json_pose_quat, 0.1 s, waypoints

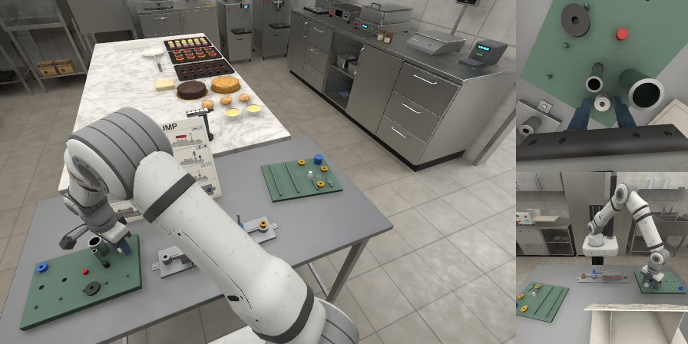R 517 357 36, 0 0 -100, 76 64 0, 38. Base. Camera 1 120 715, 68 -27 -68, -37 -93 0
{"arm": {"position": [0.517, 0.357, 0.036], "rotation": [0.001, 0.422, 0.907, 0.000], "gripper": 0.038}, "base": [0.000, 0.000, 0.000]}

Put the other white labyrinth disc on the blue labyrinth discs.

{"arm": {"rotation": [0.001, 0.415, 0.910, 0.002], "gripper": 0.018}}
